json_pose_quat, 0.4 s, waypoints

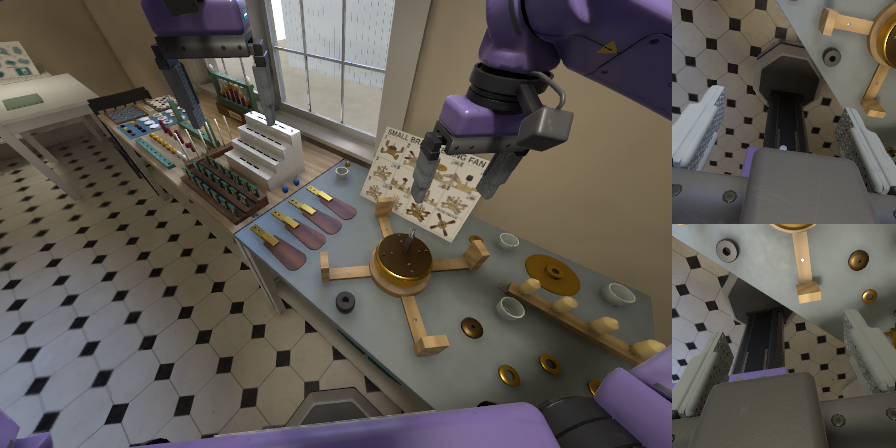R 375 -202 459, 0 0 -100, 0 -100 0, 94. L 479 113 535, 0 0 -100, 0 -100 0, 94. Base. Camera 131 -7 674, 66 -6 -75, -9 -100 0
{"right": {"position": [0.375, -0.202, 0.459], "rotation": [0.000, -1.000, 0.000, 0.001], "gripper": 0.094}, "left": {"position": [0.479, 0.113, 0.535], "rotation": [0.000, 1.000, 0.000, -0.001], "gripper": 0.094}, "base": [0.000, 0.000, 0.000]}

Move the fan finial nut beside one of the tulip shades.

{"right": {"position": [0.373, -0.202, 0.460], "rotation": [0.000, -1.000, 0.000, 0.000]}, "left": {"position": [0.476, 0.113, 0.536], "rotation": [0.000, 1.000, 0.000, 0.000]}, "base": [0.039, 0.002, 0.111]}
